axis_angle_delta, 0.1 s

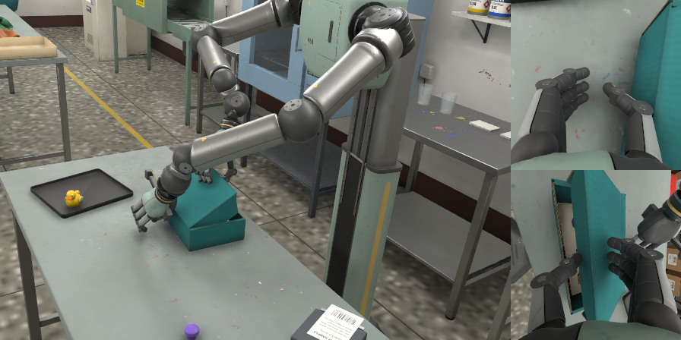R 461 64 132, 39 40 -83, 88 11 47, 37, tips 0 -30 144, 23 26 146, 0 25 146, -23 27 146. L 650 70 32, 19 -56 -81, -97 -25 -6, 20, tips 0 20 145, 23 -18 147, 0 -18 146, -23 -18 147. Base. Camera 888 1343 805, -36 -83 -42, -93 36 8

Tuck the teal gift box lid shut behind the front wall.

right position: -0.5 -0.2 -1.6; rotation: -0.10 -0.98 -0.15 7.0; gripper: 3.3; thumb: 0.0 0.4 0.0; index: 0.0 -0.1 0.0; middle: 0.0 0.0 0.0; ring: 0.0 -0.4 -0.1
left position: -0.2 0.0 -0.1; rotation: -0.13 -0.50 -0.86 0.1; gripper: 2.2; thumb: 0.0 0.2 0.0; index: 0.0 0.1 0.0; middle: 0.0 0.0 0.0; ring: 0.0 0.1 0.0
base: 0.0 0.0 0.0
